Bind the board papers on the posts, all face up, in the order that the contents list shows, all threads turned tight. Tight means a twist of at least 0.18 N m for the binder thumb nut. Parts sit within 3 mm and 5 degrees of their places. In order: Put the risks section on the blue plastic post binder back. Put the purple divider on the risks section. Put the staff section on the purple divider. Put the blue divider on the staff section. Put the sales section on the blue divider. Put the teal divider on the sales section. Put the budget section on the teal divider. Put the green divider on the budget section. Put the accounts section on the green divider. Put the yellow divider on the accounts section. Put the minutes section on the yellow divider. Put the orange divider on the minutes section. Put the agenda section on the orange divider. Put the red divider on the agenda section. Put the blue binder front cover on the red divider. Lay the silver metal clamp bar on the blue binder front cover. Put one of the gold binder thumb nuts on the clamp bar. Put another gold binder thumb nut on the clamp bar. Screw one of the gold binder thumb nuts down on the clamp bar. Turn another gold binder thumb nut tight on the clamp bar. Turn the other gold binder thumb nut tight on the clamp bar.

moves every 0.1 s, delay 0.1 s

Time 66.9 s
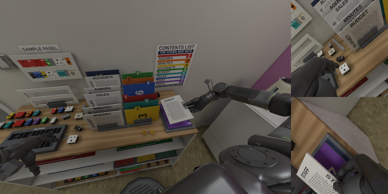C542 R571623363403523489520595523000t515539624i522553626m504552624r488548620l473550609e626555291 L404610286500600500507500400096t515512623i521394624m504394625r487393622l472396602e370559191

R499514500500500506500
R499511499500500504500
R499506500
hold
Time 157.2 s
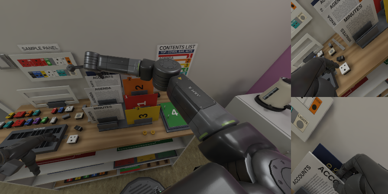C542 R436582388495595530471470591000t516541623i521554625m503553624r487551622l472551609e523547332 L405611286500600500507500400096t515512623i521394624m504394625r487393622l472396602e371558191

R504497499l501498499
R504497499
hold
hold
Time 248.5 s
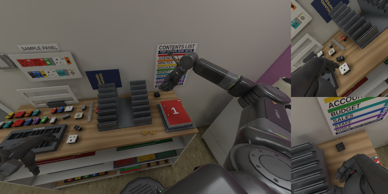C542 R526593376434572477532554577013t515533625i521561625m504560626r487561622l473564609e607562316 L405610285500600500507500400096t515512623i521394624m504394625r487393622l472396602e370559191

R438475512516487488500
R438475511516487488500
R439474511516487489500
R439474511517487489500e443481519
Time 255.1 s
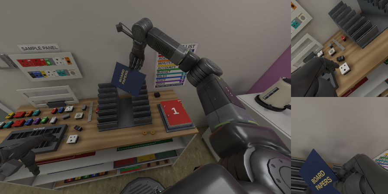C542 R485569384461589475512532594000t517543624i520556626m505552624r488547621l472551609e561548337 L405610285500600500507500400096t515512623i521394624m504394625r487393622l472396602e371559190

R565524485483516512500
R565524485483516512500
R565524485483516512500
R564524484482516511500t501534480m500493497
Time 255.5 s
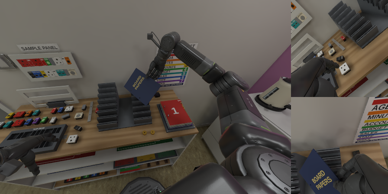C542 R510578378441573467524555580000t517543624i520556626m505552624r488547621l472551609e587559330 L405610285500600500507500400096t515512623i521394624m504394625r487393622l472396602e370559190

R564524484482516511500e555506460
R564524484483516511500e552500456
R564523484483516512500e547495454
R563524484483516512500
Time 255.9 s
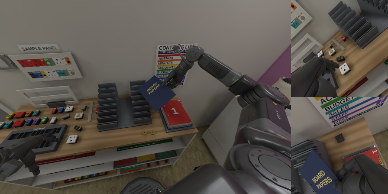C542 R535588372423554467529576558000t516543624i520556626m504552624r488547621l472551609e609562314 L404610285500600500507500400096t515512623i521394624m504394625r487393622l472396602e370559190

R563523484484516512500
R562524484484515511500
R557521485485514510500
R550519487486513509500
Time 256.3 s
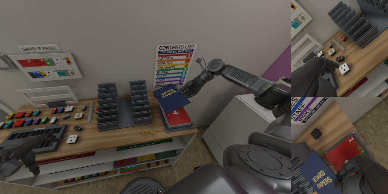C542 R559597366409534476525591533000t516543624i520556626m504552624r488547621l472551609e623557296 L404610286500600500507500400096t515512623i521394624m504394625r487393622l472396602e370559191

R536513491490510507500
R522508494493506504500
R510503497t500534480
R503501499
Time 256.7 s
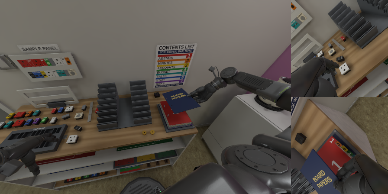C542 R572601363404523484520596518000t516543624i520556626m504552624r488547621l472551609e626552289 L404610286500600500507500400096t515512623i521394624m504394625r487393622l472396602e370559191

hold
hold
R498499500500500501500
hold
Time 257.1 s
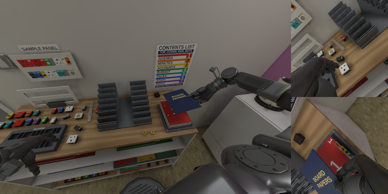C542 R573601362404523484520596518000t516543624i520556626m504552624r488547621l472551609e627552288 L404610286500600500507500400096t515512623i521394624m504394625r487393622l472396602e370559191

R499501500
R499504500501500499500
R497508500503500499500
R495515500505500498500
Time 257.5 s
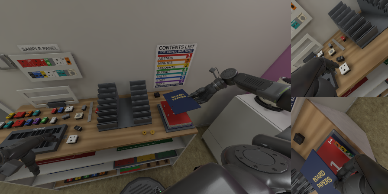C542 R573603362404523484520596519000t516543624i520556626m504552624r488547621l472551609e627552288 L404610286500600500507500400096t515512623i521394624m504394625r487393622l472396602e370559191

R494520499507500498500
R494523499508500497500
R495521499508500497500
R496516500506500498500
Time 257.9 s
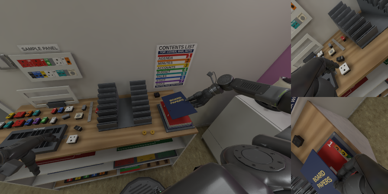C542 R571611362405528487523593528000t516543624i520556626m504552624r488547621l472551609e627552287 L404610286500600500507500400096t515512623i521394624m504394625r487393622l472396602e370559191

R497510500503500499500t499534480i499475487m500493497r500498499
hold
hold
R499499500i498478489m501493497r501496498
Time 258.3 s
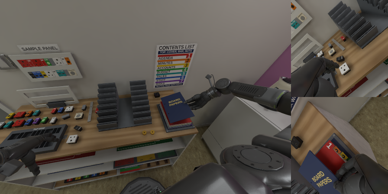C542 R570615362405530488524592532000t515542624i522555625m503552625r487549621l472551609e627552287 L404610286500600500507500400096t515512623i521394624m504394625r487393622l472396602e370559191

hold
hold
hold
R498499501i499477488
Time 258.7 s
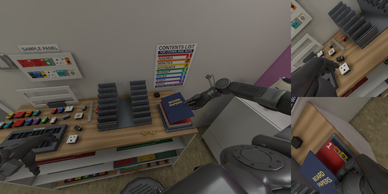C542 R570615362405530488524592532000t515542624i520555625m504552625r487549621l472551609e627552287 L404610286500600500507500400096t515512623i521394624m504394625r487393622l472396602e370559191

R497500501
R497500501
R498500501i498479489r501495498
hold
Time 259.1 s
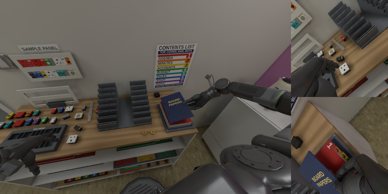C542 R570616362405530488524592532000t515542624i522555625m504552625r487549622l472551609e627552288 L404610286500600500507500400096t515512623i521394624m504394625r487393622l472396602e370559191

hold
hold
R499499500499500501500r501496498
R499499499497500502500
R499500499496499503500
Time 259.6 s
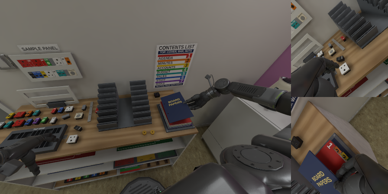C542 R569616362405529487524592531000t515542624i521555625m504552625r487549622l472551609e627552288 L404610286500600500507500400096t515512623i521394624m504394625r487393622l472396602e370559191

R500501499496499502500
R500503500
R499505500
R499506500
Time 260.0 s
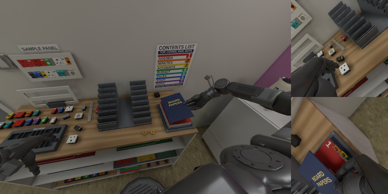C542 R570616362405526485521594527000t515542624i521555625m504552625r487549622l472551609e626553289 L404610286500600500507500400096t515512623i521394624m504394625r487393622l472396602e370559191

R499505500
R501503500
R502502500
R502502501
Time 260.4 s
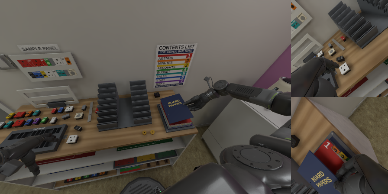C542 R570618362405526485521594527000t515542624i521555625m504552625r487549622l472551609e626554290 L404610286500600500507500400096t515512623i521394624m504394625r487393622l472396602e370559191

R502502501
R502502501499500501500t499534481r502495497
R501504501498500503500
R501508501497500505500
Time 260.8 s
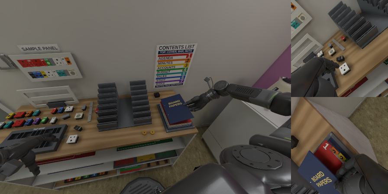C542 R571619362404525485521594527000t515542624i521555625m504552625r487549622l472551609e626554290 L404610286500600500507500400096t515512623i521394624m504394625r487393622l472396602e370559191

R501512501497500507500i498479490r501494497
R500512501498500506500
R499509501498500503500
R498504500498500500500
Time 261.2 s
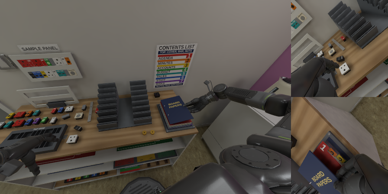C542 R571623363403517484513596524000t515542624i521555625m504552625r487549621l472551609e625557293 L404610286500600500507500400096t515512623i521394624m504394625r487393622l472396602e370559191

R498500500499500498500
hold
hold
hold
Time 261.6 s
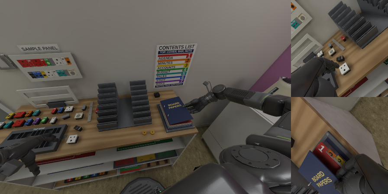C542 R571625363403518484514596522000t515542624i521555625m504552625r487549621l472551609e624558293 L404610286500600500507500400096t515512623i521394624m504394625r487393622l472396602e370559191

R499498500501500499500
R498498500501500497500t499527487i499483493m500495498r501495498
R498497500501500497500t499509497i500494498m500498499r500498499
R499497500501500497500t500499500i499500500m500501500r500501500l500501500
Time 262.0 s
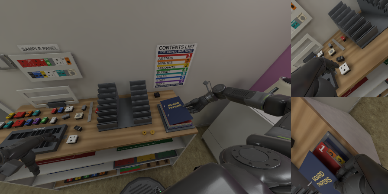C542 R571625363403521484517596523000t515541624i522555625m504552625r487549621l472551609e625558293 L404610286500600500507500400096t515512623i521394624m504394625r487393622l472396602e370559191

R499498500501500498500i499502500m500502500r500502500l500502500
Rt499499499i500502500m500502500r500503500l500503500
R499499500t499499499i500502499m500503500r500503500l500503500
Rt499494499i500505499m500506500r500507500l500506500
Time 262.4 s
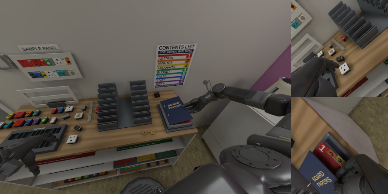C542 R571624363404523485519595524002t515539624i521558626m504555625r487551621l473553609e625557292 L404610286500600500507500400096t515512623i521394624m504394625r487393622l472396602e370559191

Rt500494500i500507499r500509500l500507500
Rt500495501i500506500l500507500
Ri500504500m500502500l500505500
Ri500499501
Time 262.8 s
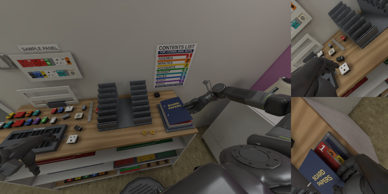C542 R571624363404523485519595524014t515533624i521565625m504560625r487560621l473561609e625557292 L404610286500600500507500400096t515512623i521394624m504394625r487393622l472396602e370559191

R501500501i500496501
R502501501i500495500m500501501
R506502501
R510504502m500502501
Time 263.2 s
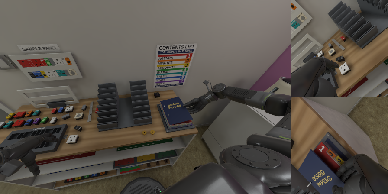C542 R571624363404523485519595524013t515533624i521562626m504560625r487561621l473563609e625557293 L404610286500600500507500400096t515512623i521394624m504394625r487393622l472396602e370559191

R513504502
R514502503i500498500m500501500
R514496503m500499500
R511487502i500499500
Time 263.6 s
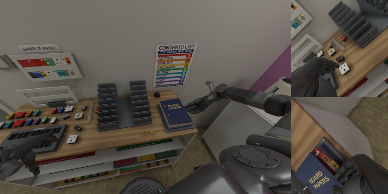C542 R577626364404523485519595524014t515533624i521560625m504562626r487561621l473563609e625558293 L404610286500600500507500400096t515512623i521394624m504394625r487393622l472396602e370559191

R508478501
R505470501i500501500
R503464501
R502459501
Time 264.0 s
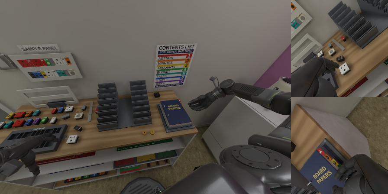C542 R580617364404523485519595524013t515533624i521560625m504561626r487561621l473563609e625555291 L404610286500600500507500400096t515512623i521394624m504394625r487393622l472396602e370559191

R500459500501498499500
R497464499504496499500
R494474497508491498500
R491485496511487496500
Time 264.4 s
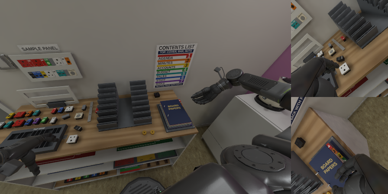C542 R580602364405525482519594528013t515533624i521561625m504561626r487561621l473563609e627551288 L404610286500600500507500400096t515512623i521394624m504394625r487393622l472396602e370559191

R489493495513484495500e502504498
R489497494515482495500e501504498
R488499494516481495500e500501500
R488500493516481494500
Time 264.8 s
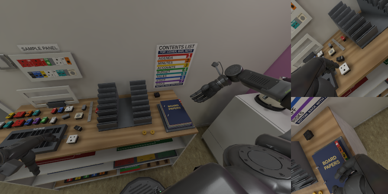C542 R577599361413536467516585549013t515533624i521561625m504561626r487561621l473563609e627552287 L404610286500600500507500400096t515512623i521394624m504394625r487393622l472396602e370559191

R488500493516482494500
R488499493516481495500
R487499492516481495500
R487499493516482495500
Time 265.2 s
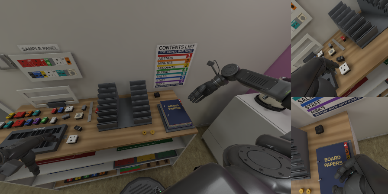C542 R573600358427551455506571570013t515533624i521561625m504561626r487561621l473563609e628551286 L404610286500600500507500400096t515512623i521394624m504394625r487393622l472396602e370559191

R488499492516482494500
R488498492516481494500
R487498492516481494500
R487499492516482495500
